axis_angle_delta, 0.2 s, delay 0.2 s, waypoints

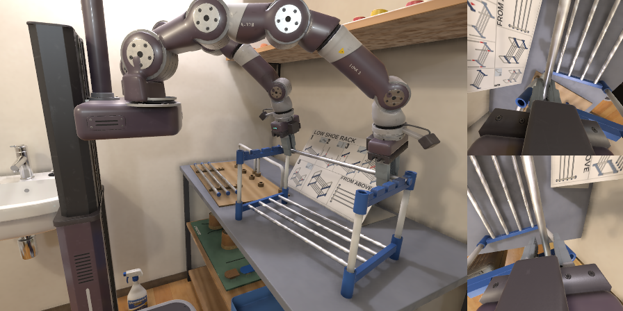R 595 -444 228, 29 7 -95, 93 20 30, 33. L 529 -119 232, 29 5 -96, -94 -19 -30, 11. Base. Camera -11 -841 446, 39 88 -26, 92 -40 2

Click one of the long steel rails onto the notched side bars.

right position: 0.0 0.1 0.1; rotation: -0.24 0.66 -0.71 0.5
left position: 0.0 0.0 -0.2; rotation: 0.73 0.69 -0.01 0.6; gripper: 0.0
base: 0.1 0.0 0.0
